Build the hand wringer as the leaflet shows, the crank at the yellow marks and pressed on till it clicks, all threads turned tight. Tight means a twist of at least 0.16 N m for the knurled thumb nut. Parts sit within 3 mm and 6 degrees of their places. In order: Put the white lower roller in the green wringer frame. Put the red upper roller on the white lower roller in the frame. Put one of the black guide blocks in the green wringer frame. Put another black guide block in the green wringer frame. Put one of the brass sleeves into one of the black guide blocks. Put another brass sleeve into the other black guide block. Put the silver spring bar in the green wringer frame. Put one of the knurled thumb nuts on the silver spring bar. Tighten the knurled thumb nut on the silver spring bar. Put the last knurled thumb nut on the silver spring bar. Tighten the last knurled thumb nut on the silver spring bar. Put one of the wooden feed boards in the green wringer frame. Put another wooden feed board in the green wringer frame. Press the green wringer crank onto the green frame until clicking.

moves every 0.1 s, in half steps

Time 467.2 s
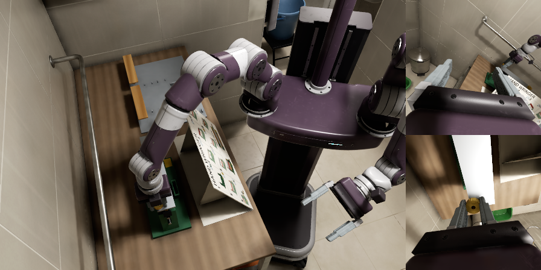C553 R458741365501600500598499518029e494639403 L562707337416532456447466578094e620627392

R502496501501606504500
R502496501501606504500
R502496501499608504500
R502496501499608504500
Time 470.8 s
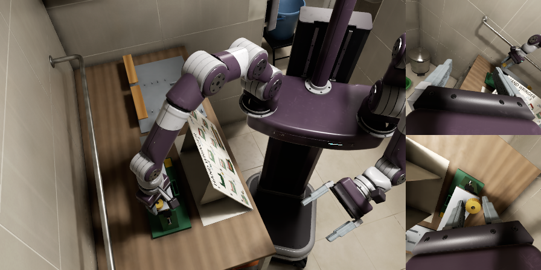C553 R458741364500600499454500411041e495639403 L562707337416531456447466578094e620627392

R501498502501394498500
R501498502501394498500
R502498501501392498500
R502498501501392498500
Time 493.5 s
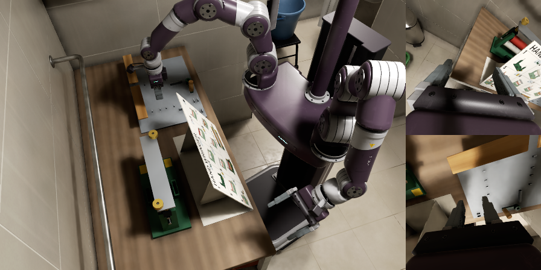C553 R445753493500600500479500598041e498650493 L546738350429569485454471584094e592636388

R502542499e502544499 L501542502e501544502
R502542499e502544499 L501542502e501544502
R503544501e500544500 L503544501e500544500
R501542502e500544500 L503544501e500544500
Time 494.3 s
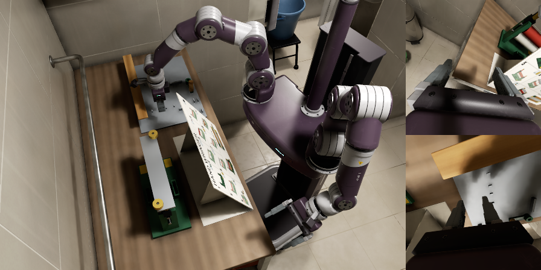C553 R445771492500600500479500598041e498669493 L546757350429569485454471584094e592655388

R501534502e503540501 L503532501e502538508
R503522501e504532500 L503524501e501530511
R502510499 L501512502
hold
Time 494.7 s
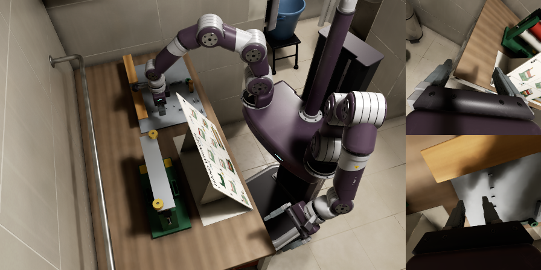C553 R445777493500600500479500598041e499675493 L546762350429569485454471584094e592661390

hold
hold
hold
hold
E512495
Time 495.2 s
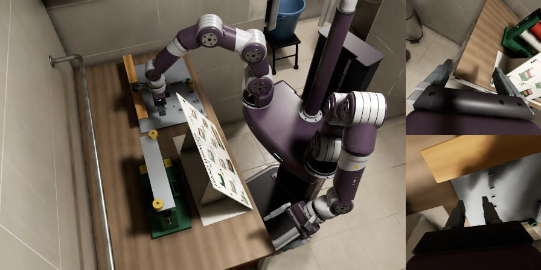C553 R445777492500600500479500598041e498675493 L546762350429569485454471584094e592661390

E538484
E572470
E600458
E612453
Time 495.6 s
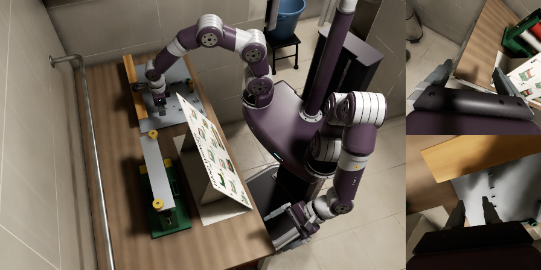C553 R445777492500600500479500598041e498675493 L546762350429569485454471584094e592661390

E604456
E576467
hold
hold
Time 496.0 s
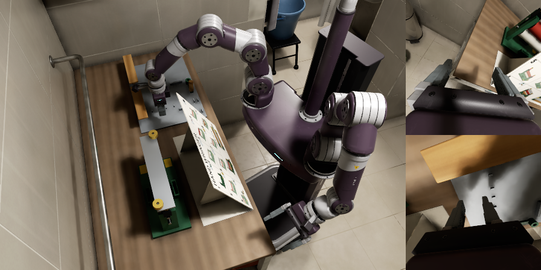C553 R445777492500600500479500598041e498675493 L546762350429569485454471584094e592661390

hold
hold
hold
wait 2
R499498508502496504500
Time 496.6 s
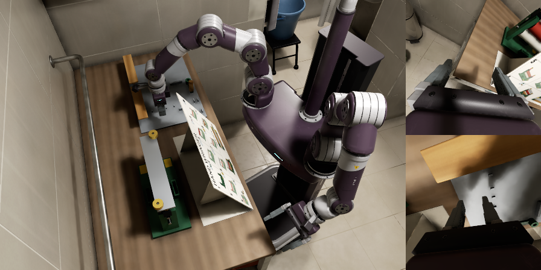C553 R445777493499600500478500598041e498675493 L546762350429569485454471584094e592661390

R494498517505492509500
R487498531508488515500
R481498542512484521500
R478498550515480526500
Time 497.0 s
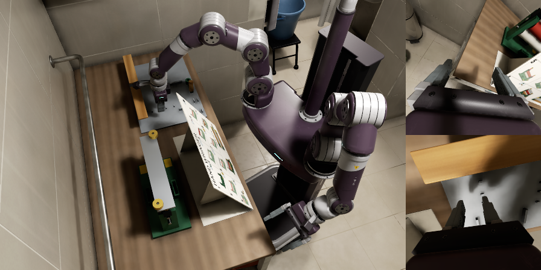C553 R442777500487599506469490595041e501674494 L546762350429569485454471584094e592661389

R478498550515478526500
R478498552515476526500
R478496552517478526500
R478496550517478528500
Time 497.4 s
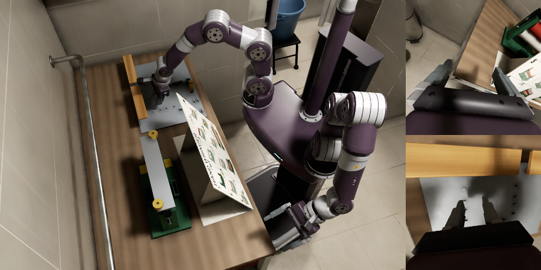C553 R437777511467593514458472587041e504674497 L546762350429569485454471584094e592661389

R476496550515478528500
R476494550515478528500e527524515 Le500500498
R476494550515478526500
R479494548517478526500
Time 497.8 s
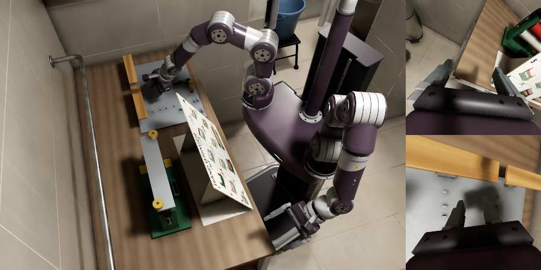C553 R432776521448584516452455575041e508678501 L546762351429569485454471584094e592661389

R479492548515478528500
R479494548515476528500e520534520 Le500500496
R479494548515476528500e503524525
R476494550517478528500e495522530
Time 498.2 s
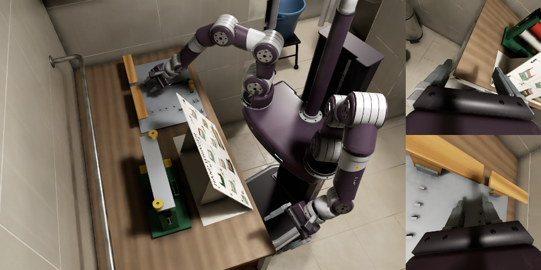C553 R427775531430569515451438561041e512684505 L546762350429569485454471584094e592661389

R476494550515478528500e490524533
R479494548515478528500e492530535 Le500500500
R481494546515478526500e494534538 Le500500498
R481492546517478526500
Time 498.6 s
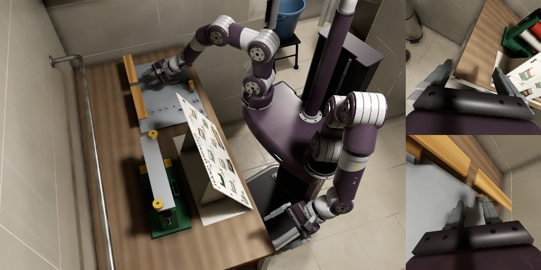C553 R422774541416553509456423546041e510690513 L546762351429569485454471584094e592661389

R481494546515478528500
R481494546515478528500
R481494544515478528500
R481494544515478528500
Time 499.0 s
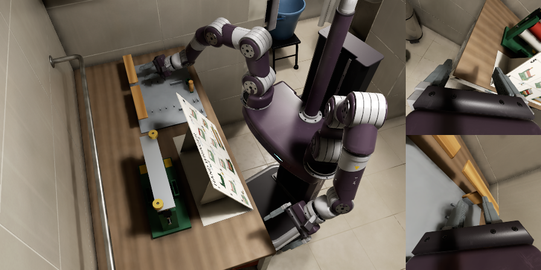C553 R417773550406535500466411530041e507698522 L546762351429569485454471584094e592661389

R483494544515478528500
R483492544515478528500
R485494545515478526500
R485494545515478526500
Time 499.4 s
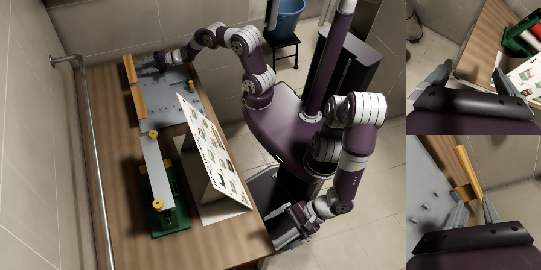C553 R414772560402517487481403515041e505710533 L546762351429569485454471584094e592661389

R485494543515478528500
R486494541515480526500
R488496539514482524500
R493496529510486519500
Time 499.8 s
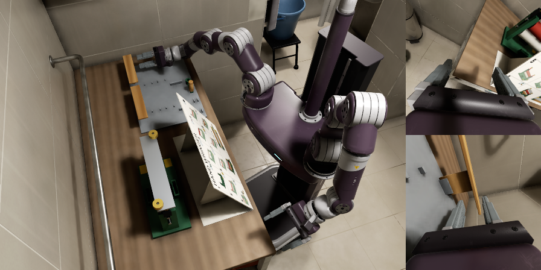C553 R410771568404502473497400503041e502724543 L546762351429569485454471584094e592661389

R496496520507492513500
R497496508503496506500
hold
hold
R502498500
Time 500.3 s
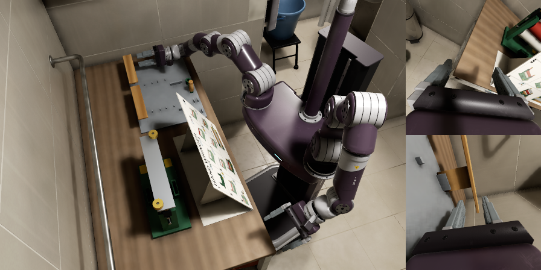C553 R410770570405498470501400501041e502730546 L546762351429569485454471584094e592661389

R500498500500502500487
R490494495
R479492488e491506489 Le500500498
R467492484502500500500
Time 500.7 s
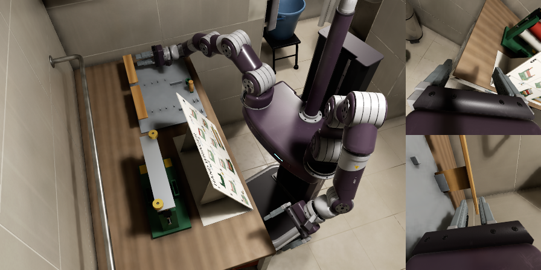C553 R408770569404499471501400501028e501730545 L546762351429569485454471584094e592660389

R459494486
R461494488
R471496489
R485498492
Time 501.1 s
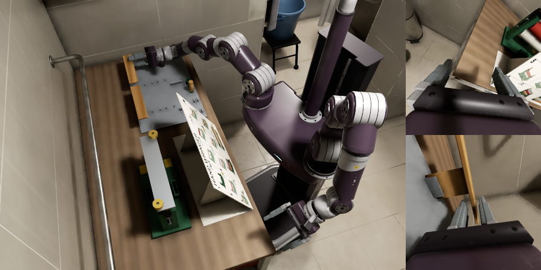C553 R400770566404499471501400500028e497733543 L546762351429569485454471584094e592660389

R496496498
hold
hold
R502498500500500500472 L500488498500500500460
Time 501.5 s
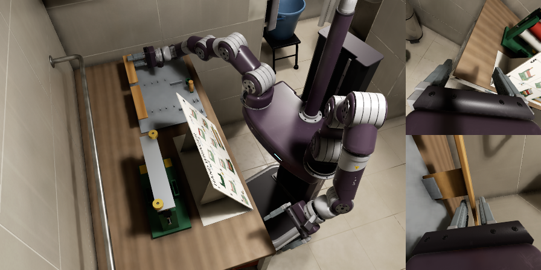C553 R399769566404499471501400500028e496733543 L546762351429569485454471584094e592660389

R502496498 L496474498502500502460
R502484498 L488466499504500504460
R500470498 L480462498506500505464
R500454500 L464464496509498509500
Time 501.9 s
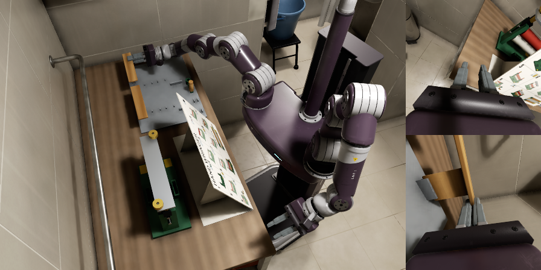C553 R399766566404499471501400501007e496730543 L542754351427567486454467583028e592658393

R502442498500500502500 L448464496513498513500
R503434490 L428458498516498518500
R506432481500498500500 L411450500522496522500
R510436463500496500500 L405446506526496523500
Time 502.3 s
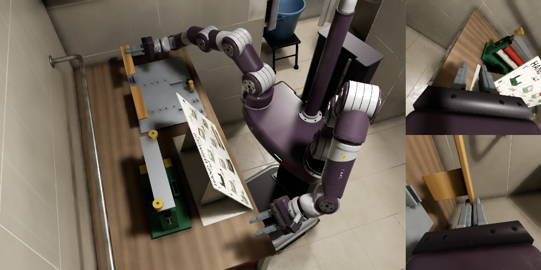C553 R400753564404499471501400500007e498720541 L526746351420559493457451576028e588657393

R514440443500494500500 L402442512525498525500
R519446422500492500500 L404440518525500525500
R522450406500490500500e522440446 L405440522528502523500
R523454396500490500500e526446443 L408440528530502523500
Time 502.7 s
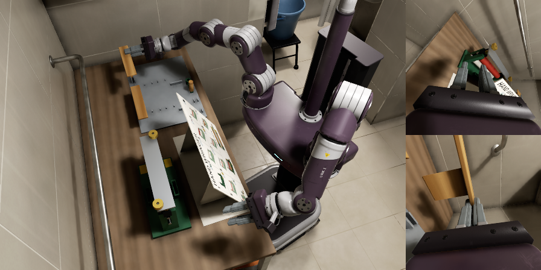C553 R404742547406499467501400500007e502706532 L505733355412547504467431564028e583657392

R526454394500490500500 L411440539530504521500e474504497
R525456396500490500500 L416440547530506519500e477508508
R525456396500490500500 L422438556532508518500e479508508
R526452394500490500500 L427434562532510518500
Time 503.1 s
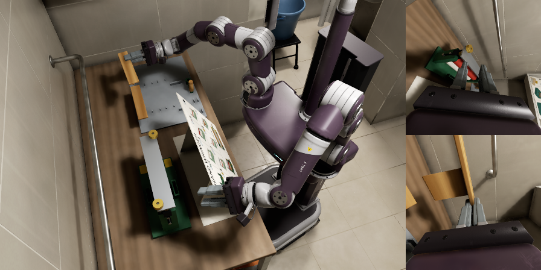C553 R409733526407499462501400500007e508695519 L487721366407533517479415548028e578657393

R528454394500490500500 L430436567534512516500
R528456394500488500500e529450453 L436438570535514514500e486500502
R525456396500488502500e523444458 L440438574535514514500e488502503
R525454396500490502500e520438460 L441436576533514514500e477506510
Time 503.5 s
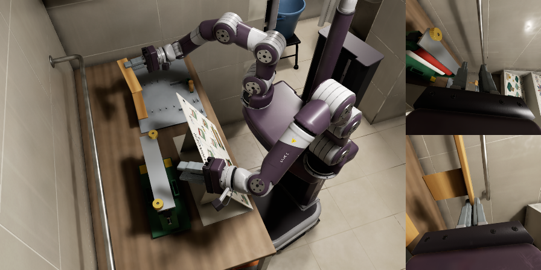C553 R414725504410499457501400500007e515684508 L473708382407518533490404526028e573658395

R527454396500490500500e520438460 L443438576533514512500e473506509
R528454394500490500500 L450442573533514512500
R528454394500490500500e522446464 L456446568529514509500e483506504
R528456394500490500500 L464458554521512506500
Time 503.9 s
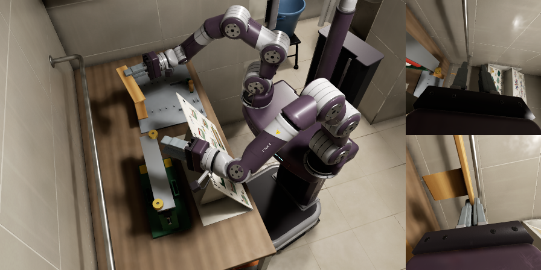C553 R420716483412500453500400500007e521672500 L462696397411505544498400506028e568659397

R528456394500490500500 L467470543515508506500
R527454396500490500500 L471484527510504505500
R527454396500490500500 L476492518
R527456396500490502500 L487498509
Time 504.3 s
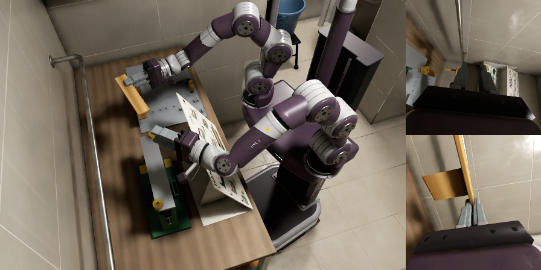C553 R425707461415500448500400500007e528665493 L456694402412500547500400500028e563661398

R527456396500490502500 L498498504
R530454395500490500500
R529454397500490500500
R529456401500492500500
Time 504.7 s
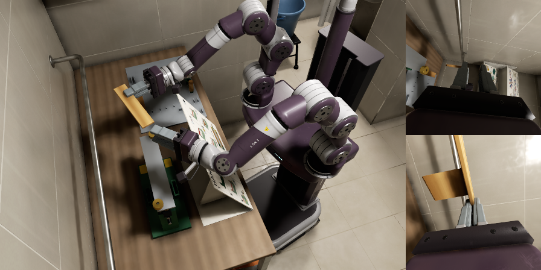C553 R430698440418500443500400500007e533661490 L456694402412500547500400500028e563661398

R526460406500492500500
R522468428500492500500
R515478451
R509486477
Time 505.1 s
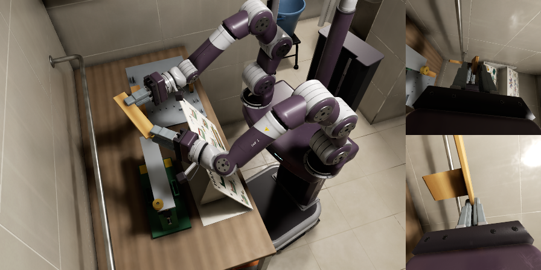C553 R434693427420501440499400500007e535659488 L456694402412500547500400500028e563661398

R505494492
hold
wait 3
R502496502 L504496500
hold
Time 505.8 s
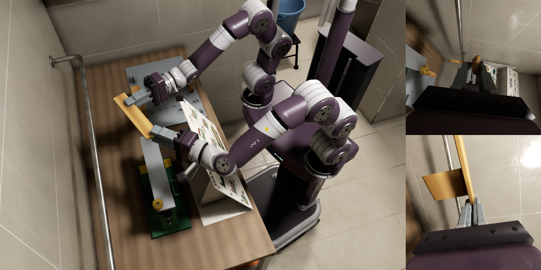C553 R434693426420501440499400500007e535659488 L456694402412500547500400500028e563661398

R502498502
hold
hold
L495494508502502500500
L484490514504502500500
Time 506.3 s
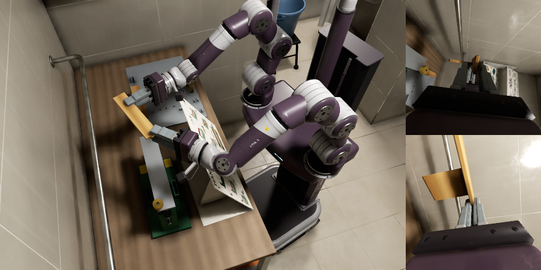C553 R434693427420501440499400500007e535659488 L456693403412500547500400500028e562661398

L474492519
L468494521
L470496521500502502500
L476498516
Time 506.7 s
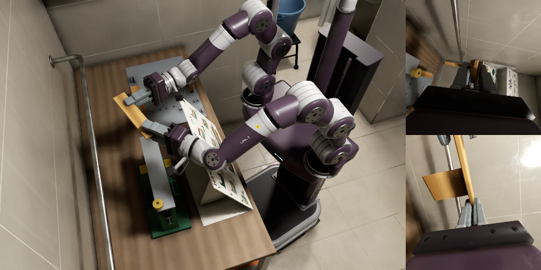C553 R434693427420501440499400500007e535659488 L449692407413499548500400498028e558663399

L487496509
L498496504
hold
hold
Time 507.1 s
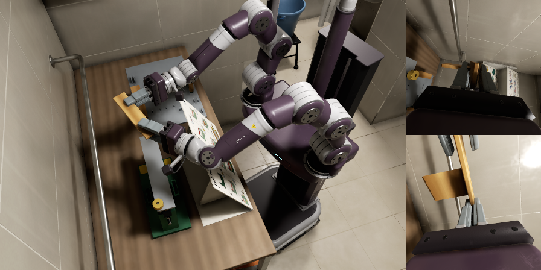C553 R434693427420501440499400500007e535659488 L447692408413499549501400498028e556664399

L502498500500500500472
hold
R502498500
L504498500
hold
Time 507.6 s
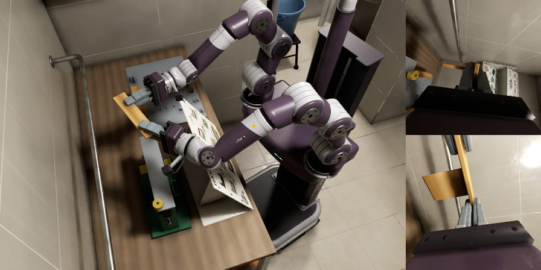C553 R434693427420500440500400500007e535659488 L447692408413499549500400498012e556664399

hold
L502498500500500500500
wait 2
R502498500500500500515
hold
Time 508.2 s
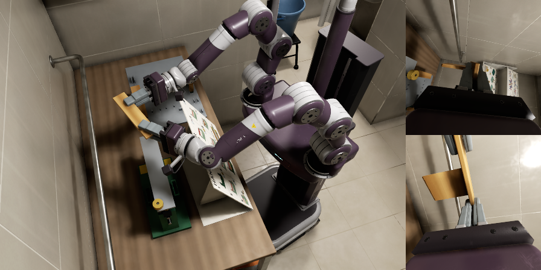C553 R434693427420500440500400500012e535659488 L447692408413499549500400498012e556664399

hold
hold
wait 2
R515498508 L506504485500500502500
R526498517 L508510463499500506500
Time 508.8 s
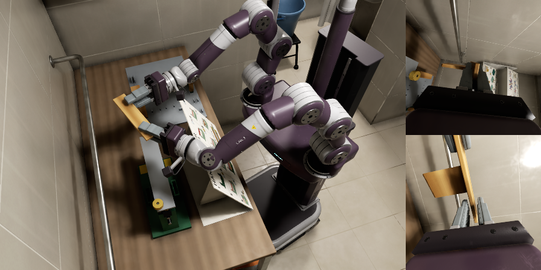C553 R435693428420500440499400500022e535659488 L447693406413499549501400499012e556664399

R534498524 L511520433497500510500
R535498526 L514530411497498514500
R537498526 L519534399496498516500
R535502530 L523536396496498516500
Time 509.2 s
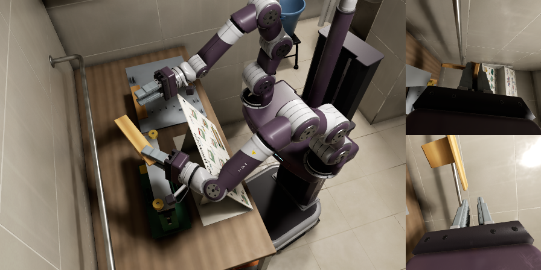C553 R443693433420500440500400500022e541655491 L450700387413492548510401502012e553669389

R526504539502500502500 L531534397496498516500
R513510552504500504500e506486503 L537534399496498518500e494526463
R500518570508502505500 L545536402496496518500e497544435
R492526590510504505500 L549536405496498518500
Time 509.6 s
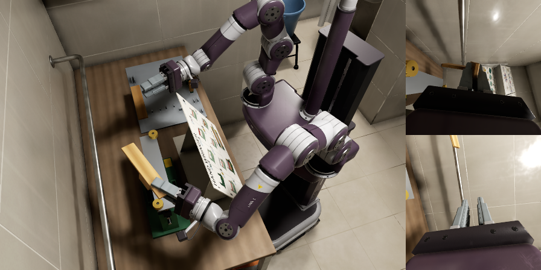C553 R444696446420500440503400496022e544653492 L458708365413483547522403505012e551677376

R491534602511504507500 L556538408498496518500
R496538608509504507500 L564534412498496518500
R506538611508504503500 L569534419498496518500
R518540611506504501500 L572538425498496516500
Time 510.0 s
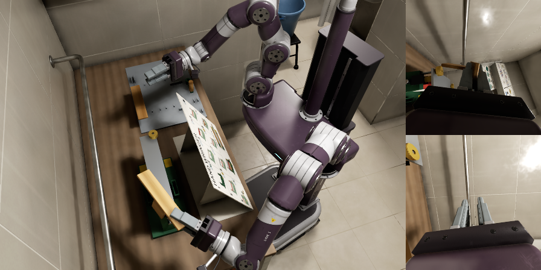C553 R444704468419501442506401489022e540654493 L471716347415474545533406508012e554688363

R533542604502502498500 L575550436499498510500
R548542598498500498500 L574564452500502504500
R561542589494498495500 L567578479501508492500
R572540582491498493500 L560592504502512484500
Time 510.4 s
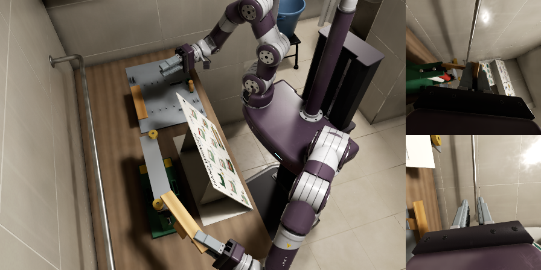C553 R453711485419502442505401490022e536655498 L485728338416473547534406508012e560698353

R576536575489498493500 L556594522502514478500
R575532566487496495500 L553588530504516478500
R561524549489496495500 L546576537504518478500
R543514533492498497500 L531566544504518480500
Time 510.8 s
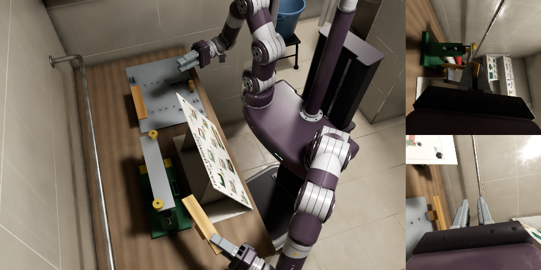C553 R469718500420500440500400499022e534658508 L497749344419485556519402502012e564704349

R520506516 L502550559504516484500
L470538571502516486500
L445522583499514488500
R502500502 L432512587499512490500
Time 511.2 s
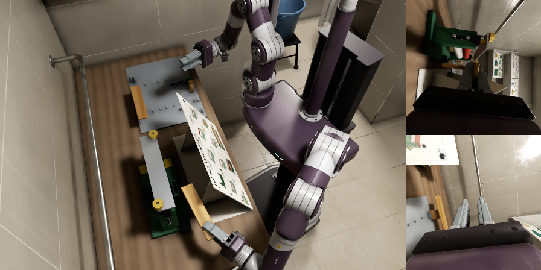C553 R470719501420500440500400500022e534658510 L489756359424492565509400499012e557705353

L432506591499512492500
L436504594499512494500
L442504594499512492500
L448504591499510492500
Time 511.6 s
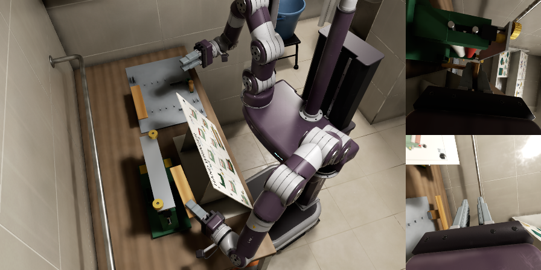C553 R470719501420500440500400500022e534658510 L476758379430497571504400499012e546704362

L455504584499508494500
L462502570498508496500
L473502547498506496500
R502498500 L479504526
